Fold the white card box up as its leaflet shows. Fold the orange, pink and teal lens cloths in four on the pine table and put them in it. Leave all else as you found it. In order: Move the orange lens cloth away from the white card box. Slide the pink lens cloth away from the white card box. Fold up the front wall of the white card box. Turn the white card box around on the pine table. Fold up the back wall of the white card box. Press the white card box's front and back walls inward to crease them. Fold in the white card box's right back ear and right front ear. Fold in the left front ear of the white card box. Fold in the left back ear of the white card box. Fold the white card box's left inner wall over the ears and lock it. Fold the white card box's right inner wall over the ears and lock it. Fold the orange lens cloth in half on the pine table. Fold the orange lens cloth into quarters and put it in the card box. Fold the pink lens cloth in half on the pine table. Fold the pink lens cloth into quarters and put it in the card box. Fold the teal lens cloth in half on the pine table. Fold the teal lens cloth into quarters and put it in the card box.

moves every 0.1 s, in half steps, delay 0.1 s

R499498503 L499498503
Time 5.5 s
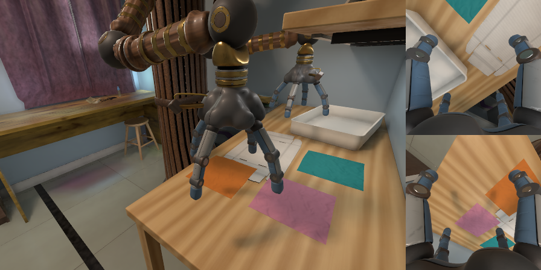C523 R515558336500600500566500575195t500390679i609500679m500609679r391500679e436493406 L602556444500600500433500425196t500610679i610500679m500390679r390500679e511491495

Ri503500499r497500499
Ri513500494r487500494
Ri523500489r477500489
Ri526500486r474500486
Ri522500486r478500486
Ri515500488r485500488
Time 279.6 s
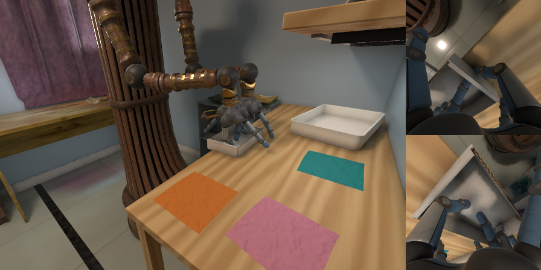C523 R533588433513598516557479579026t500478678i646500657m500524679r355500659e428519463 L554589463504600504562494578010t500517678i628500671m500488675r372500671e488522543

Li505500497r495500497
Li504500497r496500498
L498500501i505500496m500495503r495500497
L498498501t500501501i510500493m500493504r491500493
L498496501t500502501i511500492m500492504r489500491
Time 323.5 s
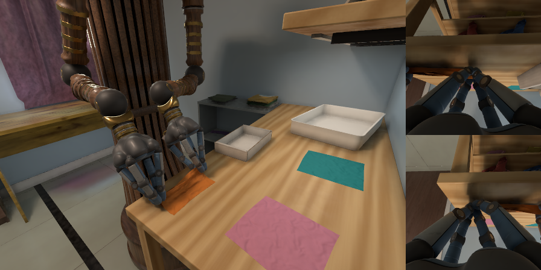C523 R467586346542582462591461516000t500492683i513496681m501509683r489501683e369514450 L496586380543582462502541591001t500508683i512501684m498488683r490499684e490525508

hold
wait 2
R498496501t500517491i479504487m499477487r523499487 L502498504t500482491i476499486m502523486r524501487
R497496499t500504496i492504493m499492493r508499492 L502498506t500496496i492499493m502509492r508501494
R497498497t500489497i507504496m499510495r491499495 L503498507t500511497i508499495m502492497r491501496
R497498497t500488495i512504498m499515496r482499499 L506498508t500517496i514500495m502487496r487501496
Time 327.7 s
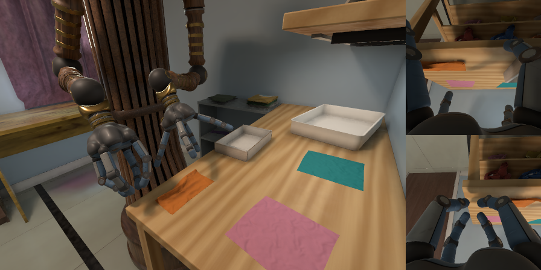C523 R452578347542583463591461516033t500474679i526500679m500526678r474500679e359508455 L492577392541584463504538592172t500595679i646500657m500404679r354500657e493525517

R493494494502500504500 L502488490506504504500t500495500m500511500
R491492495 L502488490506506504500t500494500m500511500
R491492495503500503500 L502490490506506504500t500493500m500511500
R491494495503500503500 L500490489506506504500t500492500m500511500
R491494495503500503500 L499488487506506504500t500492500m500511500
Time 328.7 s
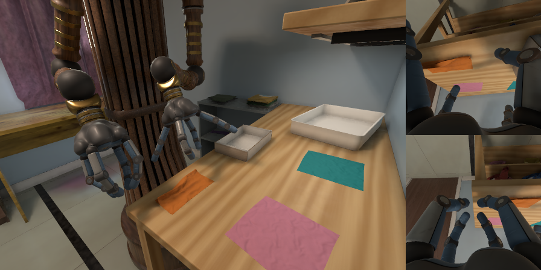C523 R447575343537587467593466514033t500474679i526500679m500526678r474500679e360510450 L492572385531591471513526596116t500573679i646500657m500438679r354500657e490525506

R491492493503500503500 L500492485508508503500t500489500m500513500
R491492493502500506500 L500492485509508505500t500488500m500513500
R491492493502500506500 L498492486509508505500t500488500m500513500
R490494491504500505500 L500496485509508505500t500487500m500506500
R492494491504500505500 L500496485509508505500t500487500m500506500
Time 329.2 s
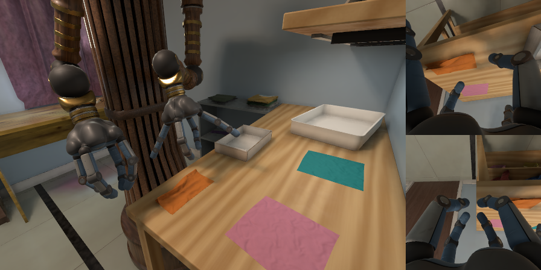C523 R444574341533590470594469513033t500474679i526500679m500526678r474500679e362512447 L491571380525594477520519596080t500556679i646500657m500456679r354500657e488524497

R492494492503500503500 L498498486508508503500t500487500
R491494493503500503500 L495498485506510504500t500498499m500506499r500500501
R491494493504500505500 L497498484506512504500t500495498i497500502m500510497r504500504
R490494491504502505500 L497500484506512504500t500499500i499500500m500500499r500501500
R492496491502502506500 L497502482504512505500t500494499i499500500m500504498r501500501e489492474
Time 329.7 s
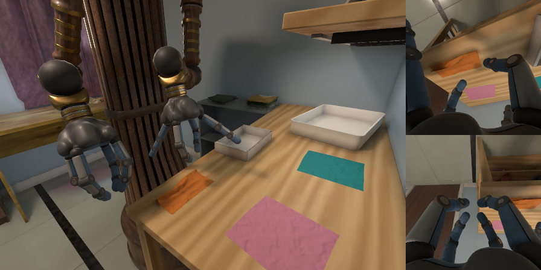C523 R441573338530592474595472512033t500474679i526500679m500526678r474500679e365514444 L491571375519596482529512595058t500543678i644500659m500465678r356500659e486522490

R492496492502500506500 L496500480504512505500t500491498i494500505m500507497r505500504
R492496492504500505500 L495500483506512504500t500490497m500511496r508500506
R494496492504500505500 L497502484506512504500t500501501i503500498m500493502r498500498
R494496492502500506500 L495504483506512504500
R494496492502500506500 L495504483506512504500m500489504
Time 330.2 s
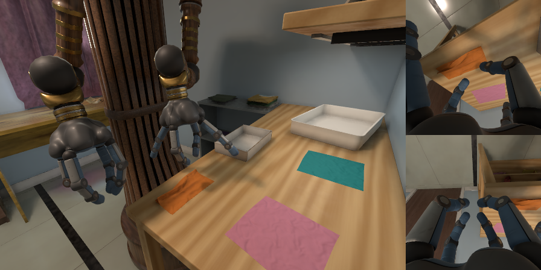C523 R439573335526594477597476510033t500474679i526500679m500526678r474500679e368515440 L489572370513598486539508592049t500536677i642500661m500468676r359500661e484520482

R494496492504500505500 L495502483504512505500
R495496493504500505500 L495504483504510505500
R497496493504500505500 L495506485505510502500
R497496493 L496506486505512502500
R497496493503500503500 L496504486504512505500
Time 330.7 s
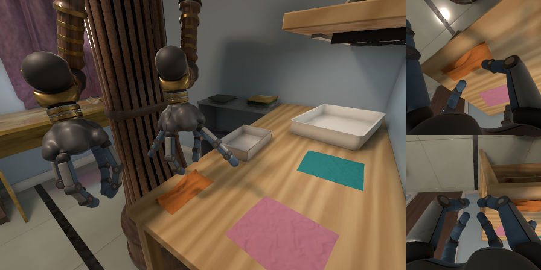C523 R438572332522596481597480510033t500474679i526500679m500526678r474500679e372518436 L488574365509599490549504587059t500539678i646500658m500460679r355500658e483517475

R497496493504500505500 L497506488504510505500
R497496493502500506500 L497506488503510503500
R494498492502500506500 L498508490505510502500
R495498493 L497508493506510504500
R497498493503500503500 L497506493504510505500
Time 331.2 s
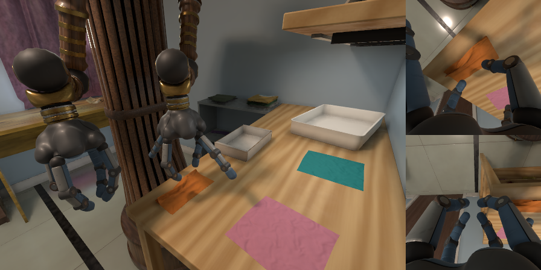C523 R437572330518597484598483509033t500474679i526500679m500526678r474500679e377519433 L487576361505600495557502582059t500539678i646500658m500460679r355500658e483514469

R495498493504500505500 L498508494503508503500
R496496495 L498508494503508503500
R496496495502500504500 L498510496503506503500
R495498493502500504500 L499516498501504502500
R496498495502500504500 L499520498501504502500
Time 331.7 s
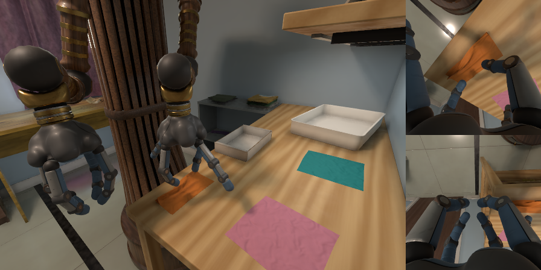C523 R435572327515598487599486509033t500474679i526500679m500526678r474500679e381521430 L486579359501600498563500578059t500539678i646500658m500460679r355500658e483513465

R496498495502500504500 L499522498
R496498495 L500522500501502502500
R494498496501500502500 L500522500501502502500
R495498498 L500520500501502502500
R495498498 L498518501
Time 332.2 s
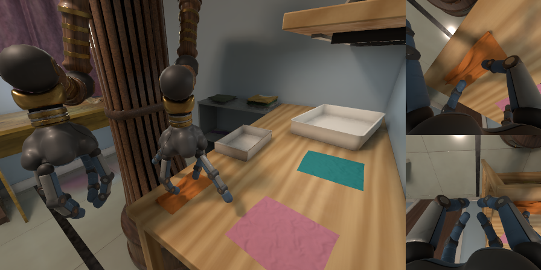C523 R434572325513598488599488509033t500474679i526500679m500526678r474500679e384522428 L486586358500600500565500576059t500539678i646500658m500460679r355500658e484512463

L499510503500502500500
hold
hold
hold
L501500502
L501502502
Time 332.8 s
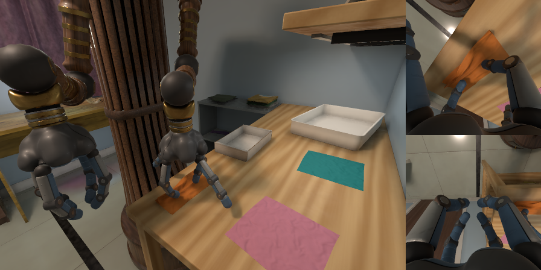C523 R433572325513598488599488509033t500474679i526500679m500526678r474500679e384522428 L486588358500600500566500575059t500539678i646500658m500460679r355500658e484512463

L499504503
L499504503
L499504503
L501504502
L501504502
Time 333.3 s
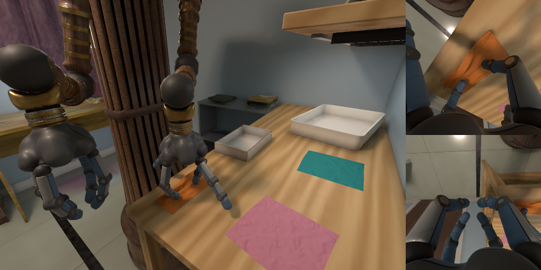C523 R433572325513598488599488509033t500474679i526500679m500526678r474500679e384522428 L486589358500600500566500575059t500539678i646500658m500461679r355500658e484511462

L500504504
L500504504
Lt500501501
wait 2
Lt500496500m499504500
hold
Lt500495500m500504500
Lt500496500m500504500
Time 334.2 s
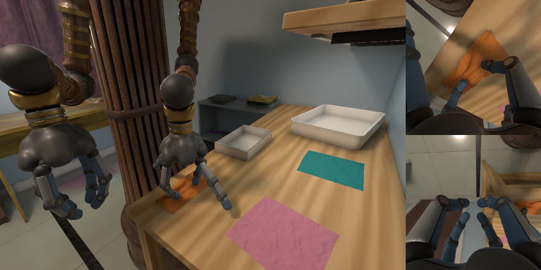C523 R433572325513598488599488509033t500474679i526500679m500526678r474500679e384522428 L486589358500600500566500575052t500536678i646500658m500464678r355500658e484511462

Lt500496501m500504501
Lt500496501
Lt500496500m500504500
Lt500495500m500505500
Lt500495500
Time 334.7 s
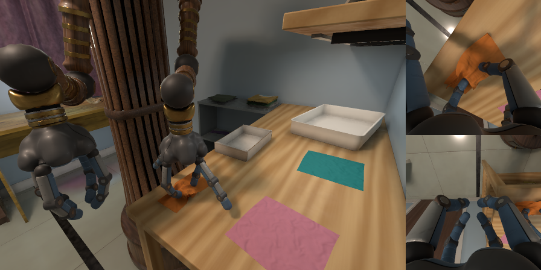C523 R433572325513598488599488509033t500474679i526500679m500526678r474500679e384522428 L486589358500600500566500575040t500529679i646500658m500469678r355500658e484511462

Lm500504500
L500506504t500496500m500504500
Lt500496501m500504501
Lm500503501
Lt500496501m500504501
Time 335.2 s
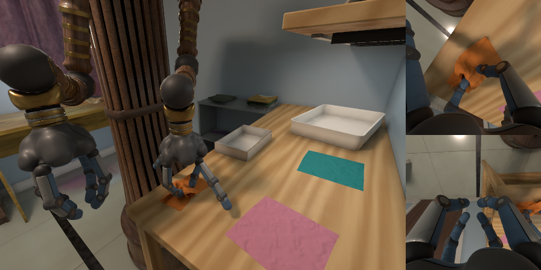C523 R433572325513598488599488509033t500474679i526500679m500526678r474500679e384522428 L486589358500600500566500575025t500521678i646500658m500476678r355500658e484511462

Lt500496500m500504500
L501504502t500495500m500505500
Lt500496500m500504500
L500504504t500496501m500504501
Lt500496501m500504501
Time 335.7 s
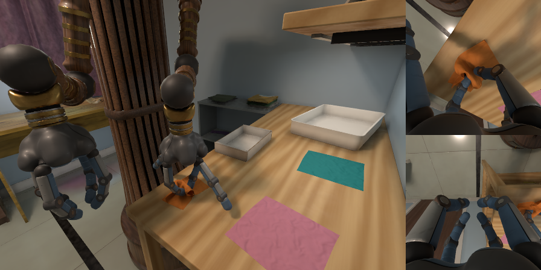C523 R433572325513598488599488509033t500474679i526500679m500526678r474500679e384522428 L486589358500600500566500575010t500513678i646500658m500483678r355500658e484511462

Lt500496501m500504501
Lt500496500m500505500
Lt500495500m500505500
Lt500495500m500505500
Lt500496498i499500500m500505497
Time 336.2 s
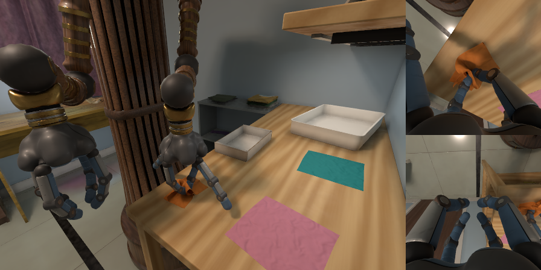C523 R433572325513598488599488509033t500474679i526500679m500526678r474500679e384522428 L486589358500600500566500575000t500508680i646500658m500488680r355500658e484511462

Lt500490494i496500503m500514492r505500504
Lt500485491i492500506m500521487r508500506
L500504504t500484491i492500506m500522487r508500506
Li492500506r508500506
Li492500506r508500506
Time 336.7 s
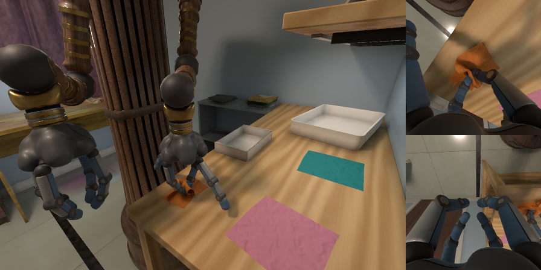C523 R433572325513598488599488509033t500474679i526500679m500526678r474500679e384522428 L486589358500600500566500575000t500507680i638500664m500488680r362500663e484511462

Li492500505r508500505
L500506504i492500505r508500505
Li492500505r508500505
Li492500504r508500504
Li492500504r508500504
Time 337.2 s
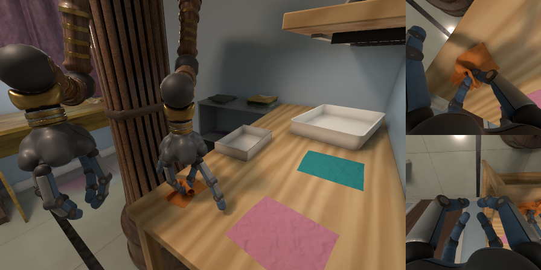C523 R433572325513598488599488509033t500474679i526500679m500526678r474500679e384522428 L486589358500600500566500575000t500507680i626500671m500488680r374500671e484511462

Li493500504r507500504
L500504504
Li495500503r505500503
hold
L500506504
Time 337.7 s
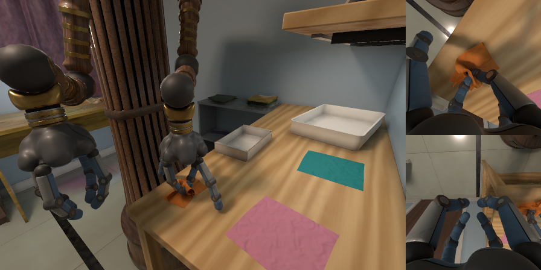C523 R433572325513598488599488509033t500474679i526500679m500526678r474500679e384522428 L486589358500600500566500575000t500507680i617500676m500488680r383500676e484511462

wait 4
L500504504
hold
hold
L500506504
hold
hold
hold
L499496503
L499494503498500501500
L499490503
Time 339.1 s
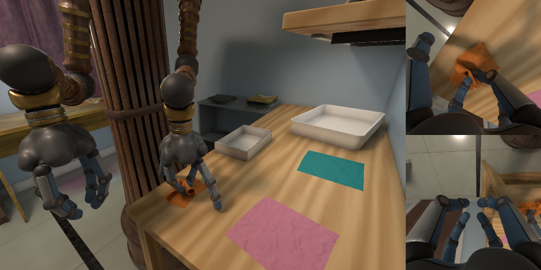C523 R433572325513598488599488509033t500474679i526500679m500526678r474500679e384522428 L486588358500600500566500575000t500507680i616500677m500488680r384500677e484512463

L500484504498500501500
L501478502497500503500
L501476502
L501476502498500501500
L498476501496500502500
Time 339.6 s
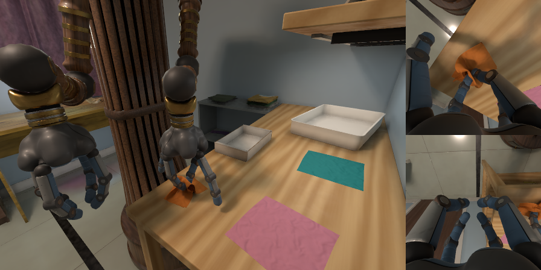C523 R433572325513598488599488509033t500474679i526500679m500526678r474500679e384522428 L486584358498600498566503575000t500507680i616500677m500488680r384500677e484513464

L499476503495500504500
L499474503494500507500
L501476502493500505500
L501476502493500505500
L499476503493500505500
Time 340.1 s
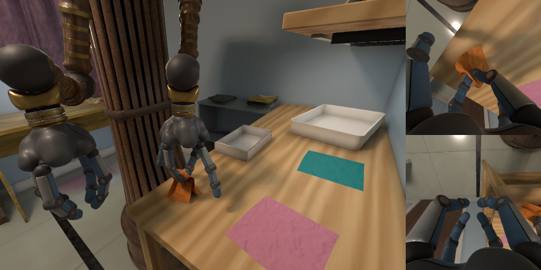C523 R433572325513598488599488509033t500474679i526500679m500526678r474500679e384522428 L486577358494600493565510575000t500507680i616500677m500488680r384500677e485514467

L499478503493500505500
L499480503495500504500
L499482503495500504500
L501484502497500503500
L501486502497500503500
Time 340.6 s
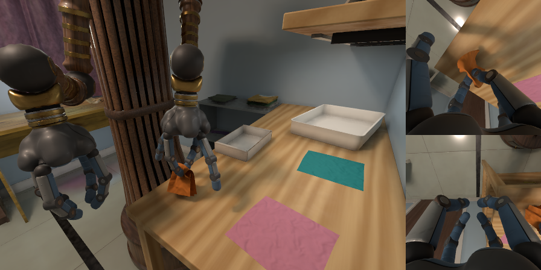C523 R433572325513598488599488509033t500474679i526500679m500526678r474500679e384522428 L485572358490599488565516574000t500507680i616500677m500488680r384500677e486515470

hold
L499496503
hold
hold
hold
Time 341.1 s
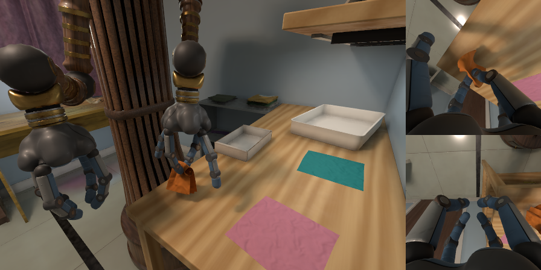C523 R433572325513598488599488509033t500474679i526500679m500526678r474500679e384522428 L485571357488598487565518574000t500507680i616500677m500488680r384500677e486515470

hold
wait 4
L507498510499500503500
L512498519495500504500
L518500523495500504500
L519500524495500504500
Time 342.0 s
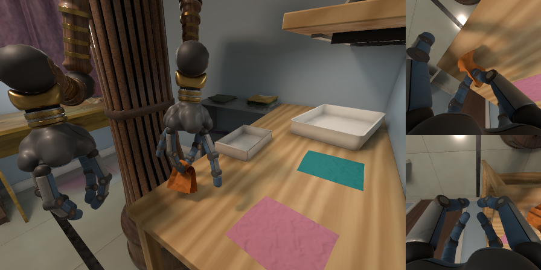C523 R433572325513598488599488509033t500474679i526500679m500526678r474500679e384522428 L487571359487598485564520574000t500507680i616500677m500488680r384500677e487517474

L520498526493500505500
L521500528492500506500
L520506526492500508500
L521512528492500508500
L523520527491500508500
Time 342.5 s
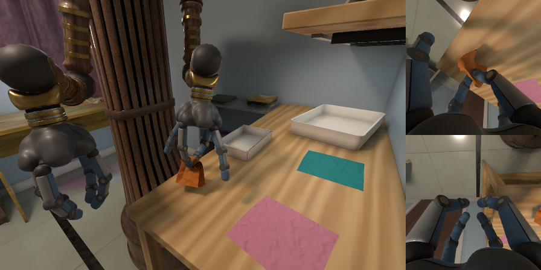C523 R433572325513598488599488509033t500474679i526500679m500526678r474500679e384522428 L492571365481596479563528572000t500507680i616500677m500488680r384500677e490520484

L522526525491500508500
L520528526491500508500
L518526527490500507500
L520524526492500506500
L520522526493500505500
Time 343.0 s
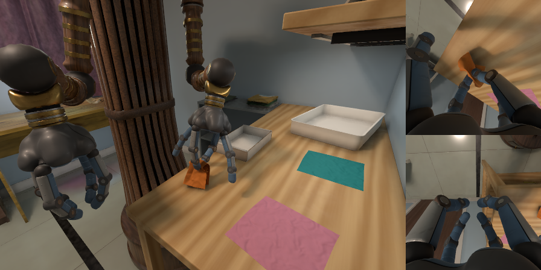C523 R433572325513598488599488509033t500474679i526500679m500526678r474500679e384522428 L498579372474592471561539569000t500507680i616500677m500488680r384500677e493523494

L519522524493500505500
L519520524493500505500
L516518521495500504500
L515516520495500504500
L514514518
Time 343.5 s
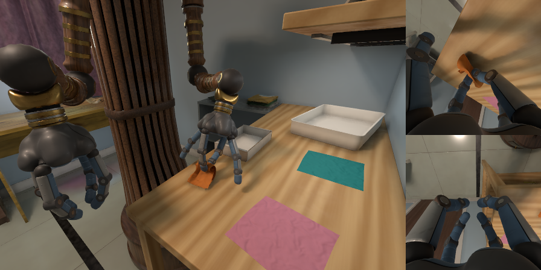C523 R433572325513598488599488509033t500474679i526500679m500526678r474500679e384522428 L503584377470589467559545567000t500507680i616500677m500488680r384500677e494524501

L511512515497500503500
L505506511
hold
hold
hold
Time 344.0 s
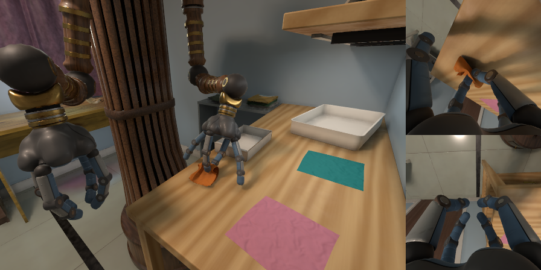C523 R433572325513598488599488509033t500474679i526500679m500526678r474500679e384522428 L505586380468588465558547566000t500507680i616500677m500488680r384500677e495525503

L498490501501500497500
L499480503503498497500
L499472503505498496500
L501470502507500495500
L499470503507502495500
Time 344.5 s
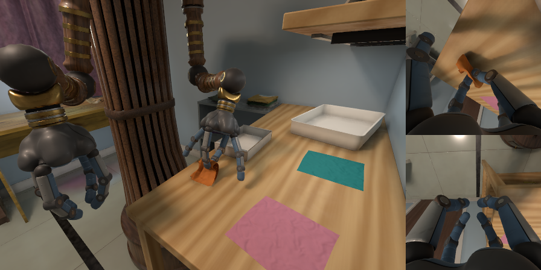C523 R433572325513598488599488509033t500474679i526500679m500526678r474500679e384522428 L505581380472590468559543568000t500507680i616500677m500488680r384500677e494524502

L500470504507500495500
L501468506506500493500
L501468506506500493500
L500466504507500495500
L502466506508500494500
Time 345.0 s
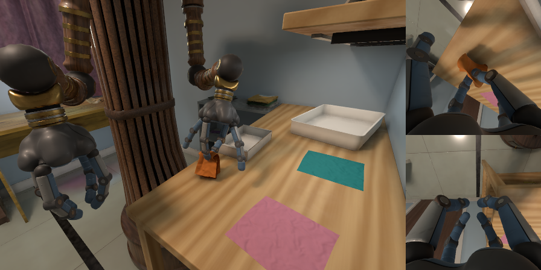C523 R433572325513598488599488509033t500474679i526500679m500526678r474500679e384522428 L505573381477593473561536571000t500507680i616500677m500488680r384500677e494524499

L507464510508502494500
L509462516507502495500
L510458518506502493500
L512460523506502493500
L515462524507502495500
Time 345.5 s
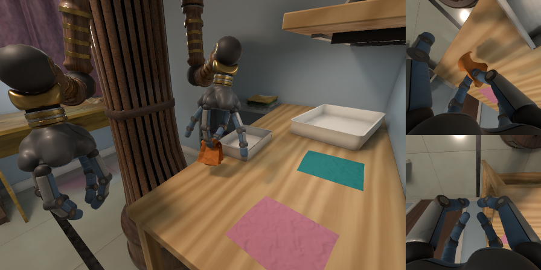C523 R433572325513598488599488509033t500474679i526500679m500526678r474500679e384522428 L508563385482596479564528572000t500507680i616500677m500488680r384500677e494524496

L518466527508502494500
L521474528508502494500
L520482531507502495500
L521488533505502496500
L524490535503502497500
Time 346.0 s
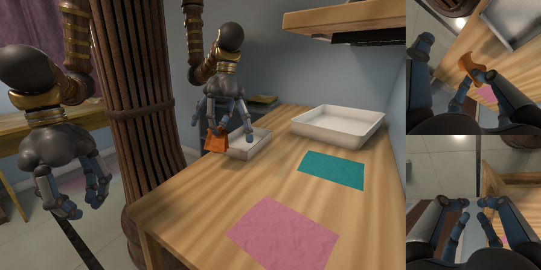C523 R433572325513598488599488509033t500474679i526500679m500526678r474500679e384522428 L514557392487598485567520572000t500507680i616500677m500488680r384500677e494524497

L527492538
L528494540501500497500
L529496542503502497500
L531496541
L531498541
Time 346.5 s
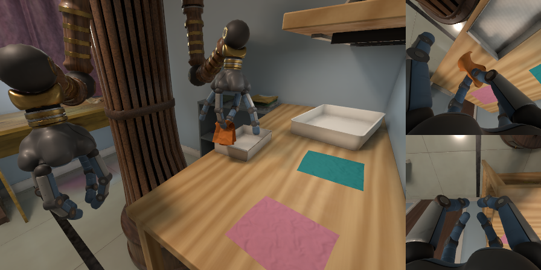C523 R433572325513598488599488509033t500474679i526500679m500526678r474500679e384522428 L522555402489598486568518571000t500507680i616500677m500488680r384500677e495524503

L530500544501500497500
L530504544
L532506543500500500500
L527508538
L522512530
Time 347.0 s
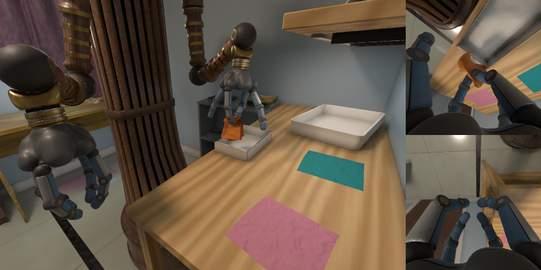C523 R433572325513598488599488509033t500474679i526500679m500526678r474500679e384522428 L530557413489598486568517571000t500507680i616500677m500488680r384500677e496525510

L512522519500500500500
L507532512498500501500
L506542508496500502500
L504546509496500502500
L507542512493500505500e506500530
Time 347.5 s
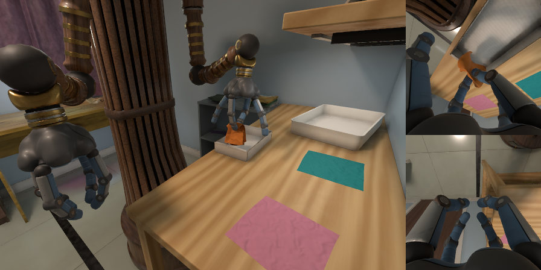C523 R433572325513598488599488509033t500474679i526500679m500526678r474500679e384522428 L533566416488598485568519571000t500507680i616500677m500488680r384500677e495525516

L509534516490500507500
L513528520490500507500
L517524523488500507500
L517522523489500509500
L517522523489500509500
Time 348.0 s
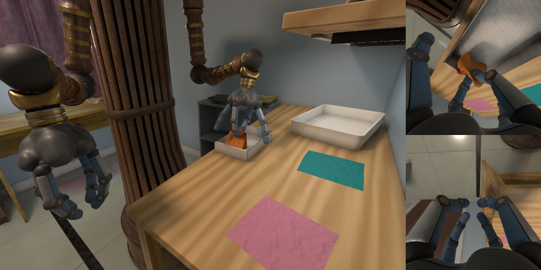C523 R433572325513598488599488509033t500474679i526500679m500526678r474500679e384522428 L536574420480595476566531568000t500507680i616500677m500488680r384500677e496525525

L516524521490498507500
L513524520492498506500
L511522519492500506500
L512522519492500506500
L512522517492500506500
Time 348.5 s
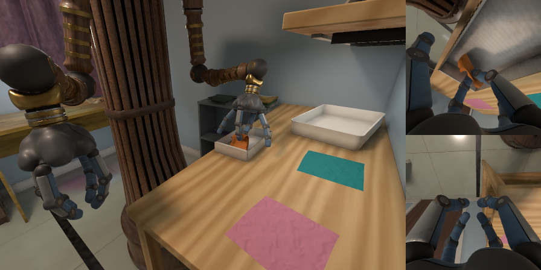C523 R433572325513598488599488509033t500474679i526500679m500526678r474500679e384522428 L540581425475591468564540566000t500507680i616500677m500488680r384500677e495524530

L511520515492500506500
L509518516493500505500
L508516514494500502500
L504508509496500502500
hold
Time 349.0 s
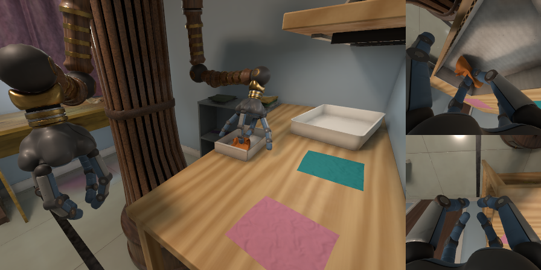C523 R433572325513598488599488509033t500474679i526500679m500526678r474500679e384522428 L542585428471588463562547563000t500507680i616500677m500488680r384500677e495524533

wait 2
L499500503t500488492i503500499m500520488r497500499
Lt500498496i514500492m500509493r486500492
Lt500510499i517500491m500497497r483500491
Lt500512500i521500487m500492499r479500487
Lt500512500i518500487m500489501r482500487
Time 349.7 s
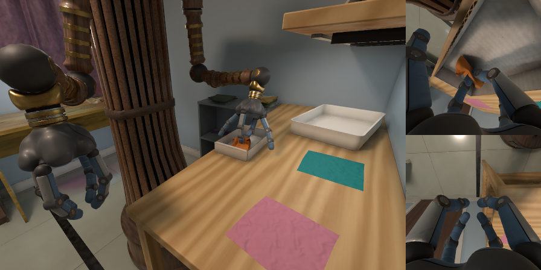C523 R433572325513598488599488509033t500474679i526500679m500526678r474500679e384522428 L542585428471588463562547563004t500512678i630500670m500489677r370500670e495524533

Lt500506500i512500490m500493502r487500490
Li507500494
Lt500499500
Lr499500499
hold
hold
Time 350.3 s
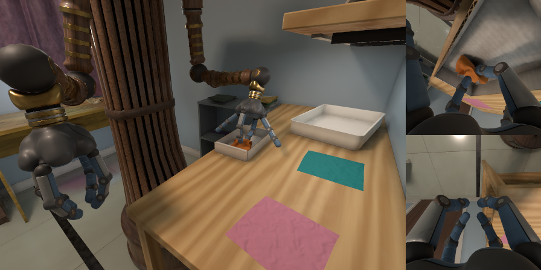C523 R433572325513598488599488509033t500474679i526500679m500526678r474500679e384522428 L542585428471588463562547563020t500519678i646500658m500480679r354500658e495524533

hold
L502498504
L502498506
L506500508
L507500512
L509498516
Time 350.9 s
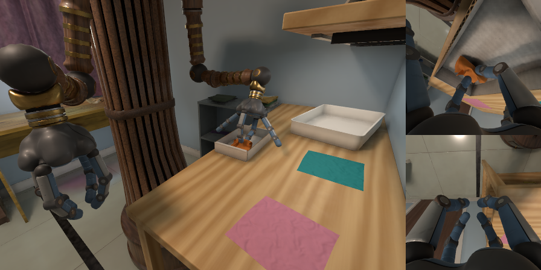C523 R433572325513598488599488509033t500474679i526500679m500526678r474500679e384522428 L544585429471588463562547563020t500519678i646500658m500480679r354500658e495524533

L510498518
L512496517
L512492517
L511486515
L507478512
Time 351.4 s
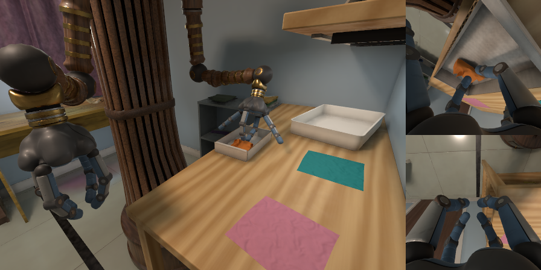C523 R433572325513598488599488509033t500474679i526500679m500526678r474500679e384522428 L547584433471588463562547563020t500519678i646500658m500480679r354500658e495524534

L503470507
L500460504
L498454501
L497448497
L496448495
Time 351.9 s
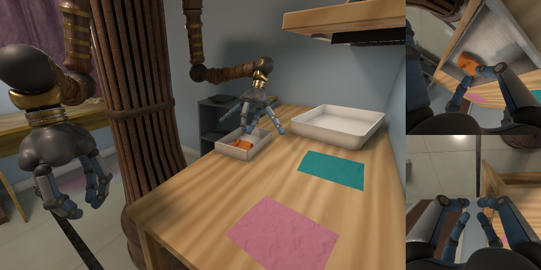C523 R433572325513598488599488509033t500474679i526500679m500526678r474500679e384522428 L547573434471588463562547563020t500519678i646500658m500480679r354500658e495524533

L496454495
L495468498
L497484499
L498496501
hold
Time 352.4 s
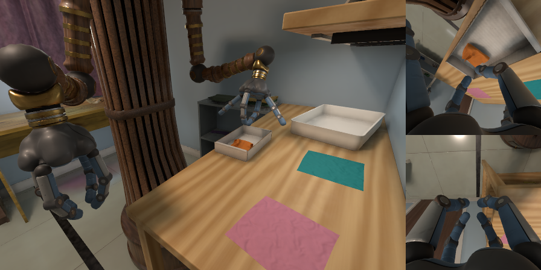C523 R433572325513598488599488509033t500474679i526500679m500526678r474500679e384522428 L546565433471588463562547563020t500519678i646500658m500480679r354500658e495524531

hold
hold
R508494499 L499498487502496499500
R520492496500502500500 L497496473505490496500
R528490494 L495494463506488493500
R530490494 L494492457508486492500
